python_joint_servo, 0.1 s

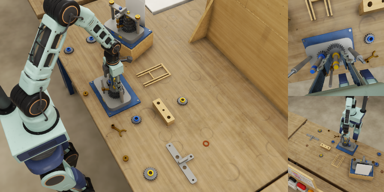R joints -16 33 1 121 -1 26 14, 420 119 110, 0 0 -100, 5 -100 0, 39. Torso joints 451. Base. Camera 86 -751 1301, 29 50 -81, 87 -50 0
arm.servo_j([-0.286, 0.577, 0.010, 2.111, -0.009, 0.458, 0.251])
arm.gripper.move(0.039)
torso.move(0.451)
base.move(0.000, 0.000, 0.000)

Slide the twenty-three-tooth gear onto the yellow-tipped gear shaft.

arm.servo_j([-0.299, 0.546, 0.003, 2.111, -0.013, 0.494, 0.261])
arm.gripper.move(0.042)
